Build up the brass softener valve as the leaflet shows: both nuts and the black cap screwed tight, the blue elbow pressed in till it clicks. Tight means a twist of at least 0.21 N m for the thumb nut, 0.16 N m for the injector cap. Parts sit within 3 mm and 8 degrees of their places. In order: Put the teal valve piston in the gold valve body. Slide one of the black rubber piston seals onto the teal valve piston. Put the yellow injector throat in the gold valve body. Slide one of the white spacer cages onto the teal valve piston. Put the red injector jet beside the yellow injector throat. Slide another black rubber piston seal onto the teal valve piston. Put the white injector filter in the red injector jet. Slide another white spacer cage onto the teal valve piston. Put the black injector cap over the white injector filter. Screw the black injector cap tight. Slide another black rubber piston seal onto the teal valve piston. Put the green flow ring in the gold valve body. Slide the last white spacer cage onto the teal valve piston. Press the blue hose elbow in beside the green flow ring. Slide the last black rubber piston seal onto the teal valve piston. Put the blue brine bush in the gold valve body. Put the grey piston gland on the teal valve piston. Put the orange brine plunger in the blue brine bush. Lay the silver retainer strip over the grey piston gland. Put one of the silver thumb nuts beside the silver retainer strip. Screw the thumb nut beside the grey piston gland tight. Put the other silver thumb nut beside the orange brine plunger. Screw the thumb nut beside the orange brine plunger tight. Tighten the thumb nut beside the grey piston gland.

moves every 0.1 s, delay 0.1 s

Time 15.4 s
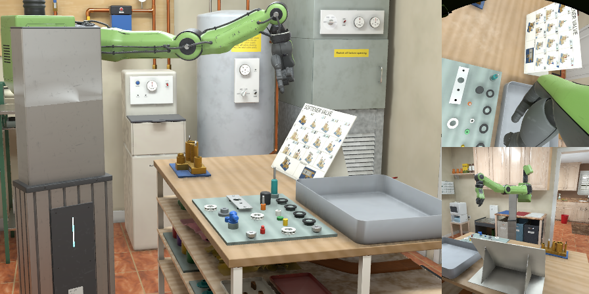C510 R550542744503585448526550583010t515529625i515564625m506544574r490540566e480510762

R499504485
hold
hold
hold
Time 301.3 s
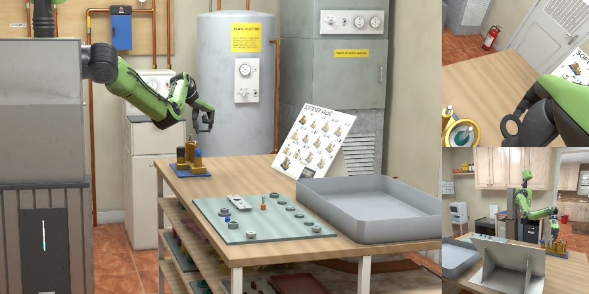C510 R488598900502600498586499551022t515521625i515571625m506544568r490541561e456571817

R500499500500500500500
hold
hold
R498500501500499500500
R490499506500496500500
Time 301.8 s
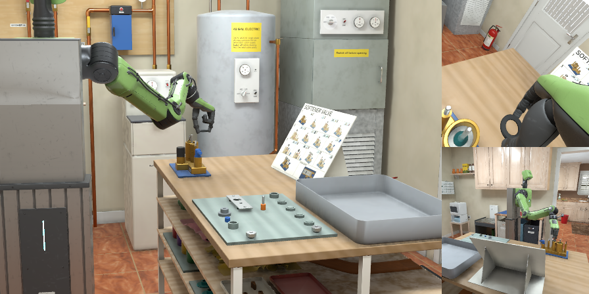C510 R488598900502600498586499551021t515521625i515571625m506544568r490541561e456571817

R480498512500492501500
R476498515501490501500
R478500514501491500500
R482503512501492500500
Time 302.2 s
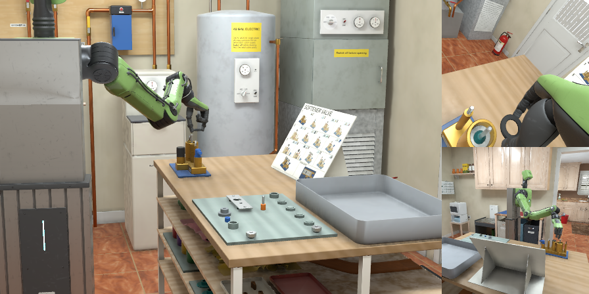C510 R479598905502600499579499561021t515521625i515571625m506544568r490541561e452572819

R486508510500494501500
R492513506500496501500
R497517503
R499520500501499500500
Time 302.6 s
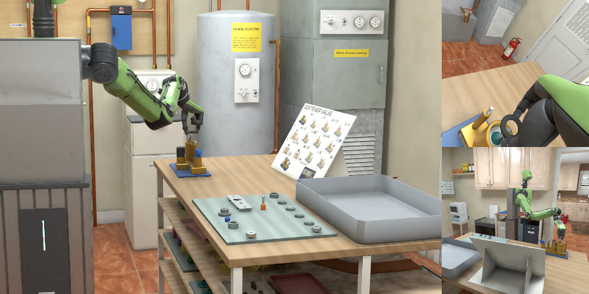C510 R475603908501600499575500566021t515521625i515571625m506544568r490541561e449573820

R500519500501499500500t499506499i501494499
R500511500500499500500
hold
hold
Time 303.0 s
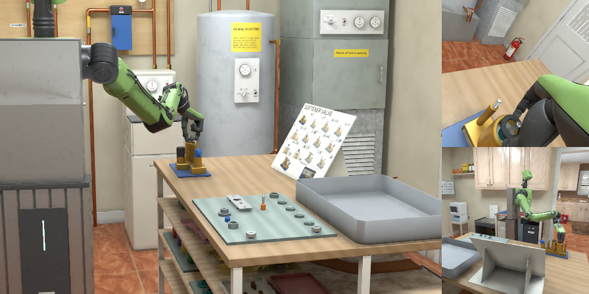C510 R476608908501600499574500567021t514521625i515571625m506544568r490541561e449575819

hold
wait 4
R500501499
R500502499501501500500
Rt502506499
